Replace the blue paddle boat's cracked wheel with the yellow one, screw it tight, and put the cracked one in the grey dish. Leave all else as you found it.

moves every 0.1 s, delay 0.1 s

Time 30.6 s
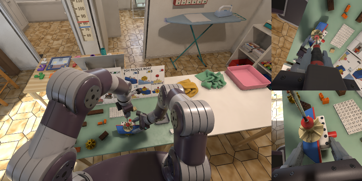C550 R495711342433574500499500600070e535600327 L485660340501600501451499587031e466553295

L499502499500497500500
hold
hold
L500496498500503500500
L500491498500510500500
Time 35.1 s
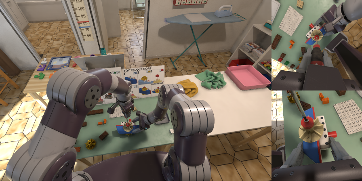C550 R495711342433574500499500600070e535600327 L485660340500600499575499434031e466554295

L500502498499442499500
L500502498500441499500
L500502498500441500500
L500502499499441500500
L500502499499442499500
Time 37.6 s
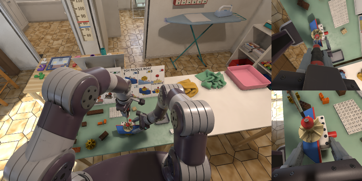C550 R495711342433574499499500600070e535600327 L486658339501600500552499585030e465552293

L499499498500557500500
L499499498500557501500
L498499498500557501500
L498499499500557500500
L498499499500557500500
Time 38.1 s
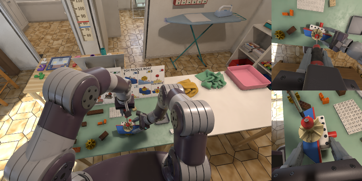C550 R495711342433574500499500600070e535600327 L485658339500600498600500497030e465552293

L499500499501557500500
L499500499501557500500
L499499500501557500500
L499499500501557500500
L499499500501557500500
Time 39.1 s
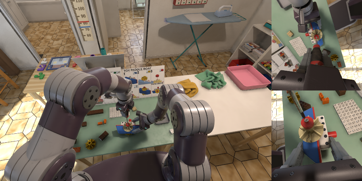C550 R495711342433574500499500600070e535600327 L485658340499600499447499415030e465553294

L500499499501557500500
L500500499501553500500
L500502499500534500500
L500505499
L500506499
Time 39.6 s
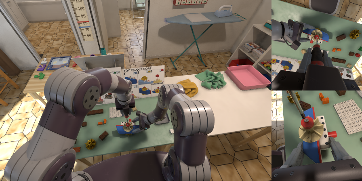C550 R495711342433574500499500600070e535600327 L485659340499600501402499482030e466553294

L499505499501496500500
L499505499501477500500
L498505499500455500500
L498505499500444500500
L498505498500441500500
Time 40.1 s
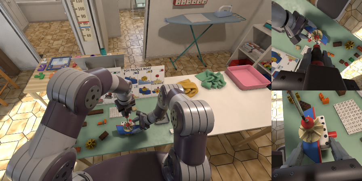C550 R495711342433574500499500600070e535600327 L485660340499600500418499443030e466554295

L498505498500441500500
L498505498500442500500
L499505498500441501500
L499505497500441501500
L499505497499441501500
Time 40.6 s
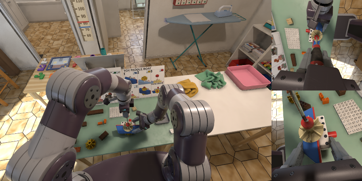C550 R495711342433574500499500600070e535600327 L485660340499600499510499401031e465554295

L499505497499441500500
L499505497499441500500
L499505497499441500500
L500505497499441500500
L500505498499441500500
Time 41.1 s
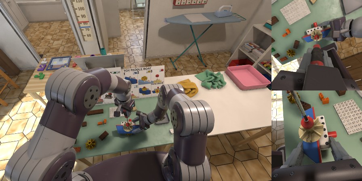C550 R495711342433574500499500600070e535600327 L485659340501600499592499461031e465553295

L500505498499442500500
L500505498499442499500
L500505498499441499500
L500505498499441499500
L500505498499441499500
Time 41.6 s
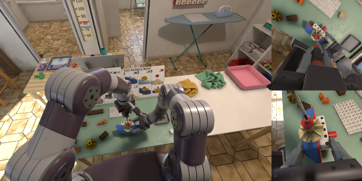C550 R495711342433574500499500600070e535600327 L485659340501600500579499561031e465553294

L500505499499442499500
L500505499499441499500
L500505499499441499500
L500505499500442499500
L499505499500445499500
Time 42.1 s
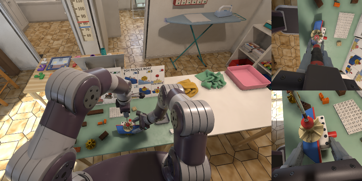C550 R495711342433574500499500600070e535600327 L485659340501600501486499599030e465553294

L499505498500464499500
hold
L500505498500497500500
hold
hold
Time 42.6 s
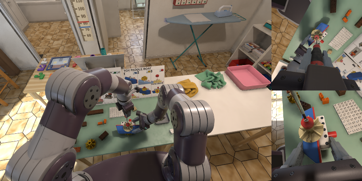C550 R495711342433574500499500600070e535600327 L485659340500600501446499584030e466553294

L499499498500503499500
L499494498500509499500
L500492498500527500500
L500495498501546500500
L500498498501555500500
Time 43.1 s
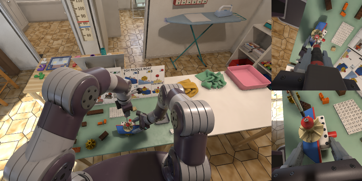C550 R495711342433574500499500600070e535600327 L485658340501600501472499596030e465552293

L500499498500557500500
L500499498500557501500
L499500498500557500500
L499500498500557500500
L499499498500557500500
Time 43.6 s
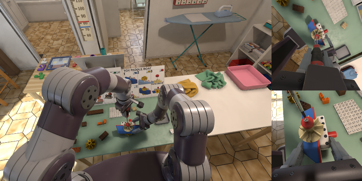C550 R495711342433574499499500600070e535600327 L485658339502600499569499572030e465552293

L499499498501557500500
L498499498501557500500
L498499498500557501500
L498499499500557501500
L499500499501556500500
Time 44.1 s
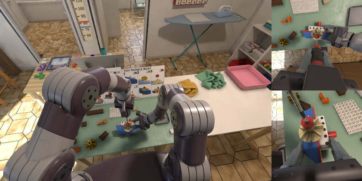C550 R495711342433575500499500600070e535600327 L485658339500600498597499476030e465552293

L499500499501557500500
L499499499501557500500
L499499500500557500500
L499499500500557501500
L499500500501557501500
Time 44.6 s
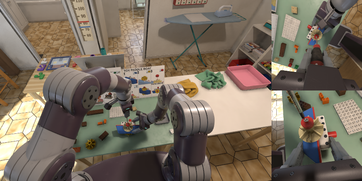C550 R495711342433574500499500600070e535600327 L485658339499600498528499404030e465553294

L500499500501557500500
L500499500501557500500
L500499500501557500500
L500499499500557500500
L500499499500557500500
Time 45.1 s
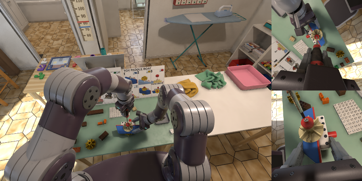C550 R495711342433574500499500600070e535600327 L485658340498600500430499428030e466553293

L500499500501553500500
L499499499501534500500
hold
L500499499500502500500
hold
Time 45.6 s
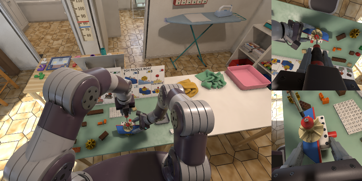C550 R495711342433574500499500600070e535600327 L485658340499600501402499482030e465552293

hold
L499501500
L499502500
L499503500
L499503499
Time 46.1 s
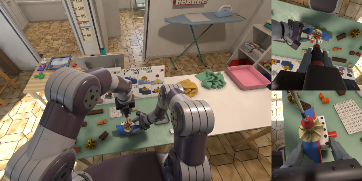C550 R495711342433574500499500600070e535600327 L485659340499600501402499482030e466553294

L500504499
L500504499500497499500
L498503499500477500500
L498503498500455500500
L498503497500444500500
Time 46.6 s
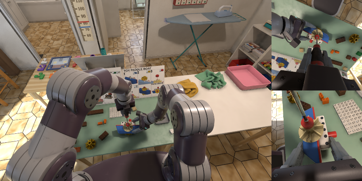C550 R495711342433574500499500600070e535600327 L485660341499600501408500460030e466554295

L498503497500442500500
L498503497499442500500
L499502497499442500500
L499502497499442500500
L499502497499442500500
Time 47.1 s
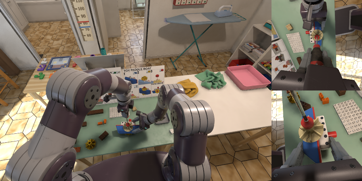C550 R495711342433574500499500600070e535600327 L484660340499600500489500401030e465554295

L500502497499442500500
L500502497499442500500
L500502497499442500500
L501502497500442500500
L501502497500441500500
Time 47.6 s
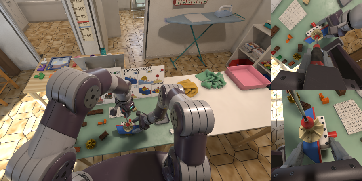C550 R495711342433574500499500600070e535600327 L485660339500600499581499442030e465554295

L501502498500441499500
L501502499499441499500
L501502499499442499500
L501502499500442500500
L501502499500442500500
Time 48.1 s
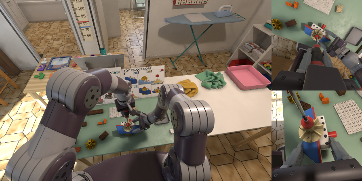C550 R495711342433574500499500600070e535600327 L485660339501600499590500543030e466554295

L500502500500442499500
L500502500500442499500
L500502500500442500500
L500502500500442500500
L499502500500441500500
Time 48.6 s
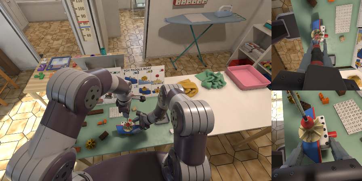C550 R495711342433574500499500600070e535600327 L486660340501600500507500600030e466553295

L499502500500445500500
L499502500500466500500
L499502499500487500500
hold
hold
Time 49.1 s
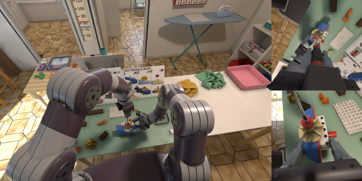C550 R495711342433574500499500600070e535600327 L486660341501600501447500584030e466554295

L499496498500503500500
L499491498500510500500
L500491498500528500500
L500495497501546500500
L500498497501556500500
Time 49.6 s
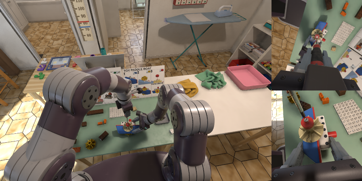C550 R495711342433574500499500600070e535600327 L486658340501600501472500596030e465552293

L500499497500557500500
L499499498500556500500
L499499498500556500500
L498499497500557501500
L498500497500557501500
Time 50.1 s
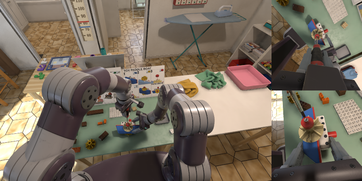C550 R495711342433574499499500600070e535600327 L486657339501600499569500572030e465552293

L498500498500557500500
L498499499500557500500
L498499499501557500500
L498499499501557500500
L498499499501557500500
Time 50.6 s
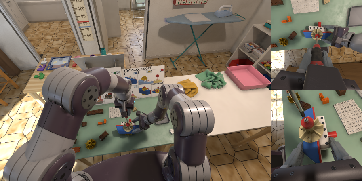C550 R495711342433574500499500600070e535600327 L485658339500600499597500476030e465552293

L498499500500557500500
L498500500500557501500
L499499500501557501500
L499499500501557500500
L499499500501557500500
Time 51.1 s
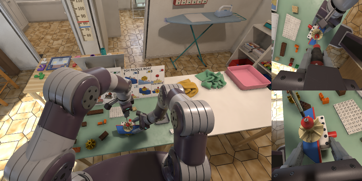C550 R495711342433574499499500600070e535600327 L484658339498600499527500404030e465552293

L500500501501557500500
L500499501500557500500
L500499500500557500500
L501499500501557500500
L501499500501557500500
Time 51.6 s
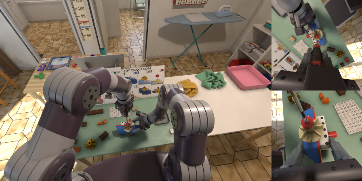C550 R495711342433574500499500600070e535600327 L485658340499600501423500436030e465553293

L501499499501553500500
L500502499501533500500
L500505499500512500500
L499506499500502500500
L499505499500497500500
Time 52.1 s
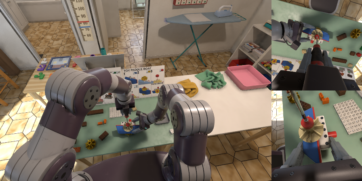C550 R495711342433574500499500600070e535600327 L485660341499600501402500482030e466553294

L498503498500477500500
L498503498500455500500
L498503498499443500500
L498503498499441500500
L498502497500441500500
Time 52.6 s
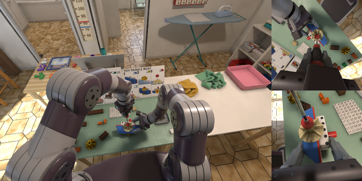C550 R495711342433574500499500600070e535600327 L484660341499600501432500426030e466554295

L499502497500442500500
L499502497499442500500
L499502497499441500500
L500502497500441500500
L500502497500441500500
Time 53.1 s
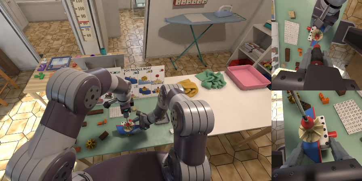C550 R495711342433574500499500600070e535600327 L484660340499600499532500405030e465554295

L500502497499442500500
L500502498499441499500
L501502498500442500500
L501502498500441500500
L501502498500441500500
